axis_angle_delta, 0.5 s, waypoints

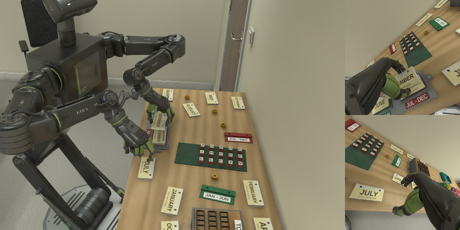R 418 -198 144, -1 1 -100, 100 0 -1, 72, tips 15 3 124, 23 91 125, 6 90 125, -10 41 65, -22 39 60. L 385 58 111, 0 1 -100, -95 -33 0, 51, tips 14 -13 124, 24 -79 126, 7 -80 126, -10 -42 56, -22 -42 51. Base. Camera 830 -966 880, -30 78 -55, 93 37 3

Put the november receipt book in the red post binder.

right position: 0.0 0.1 0.0; rotation: -0.92 0.39 0.01 0.1; gripper: 7.2; thumb: 0.0 0.0 0.0; index: 0.0 0.0 0.0; middle: 0.0 0.1 0.0; ring: 0.0 0.0 -0.1; little: 0.0 0.0 0.0
left position: -0.2 -0.1 -0.3; rotation: -0.15 0.97 -0.19 0.4; gripper: 3.6; thumb: 0.1 -1.5 -0.2; index: -0.1 0.8 -0.1; middle: 0.0 0.8 -0.1; ring: 0.0 0.1 0.1; little: 0.1 0.1 0.0
base: 0.0 0.0 0.0
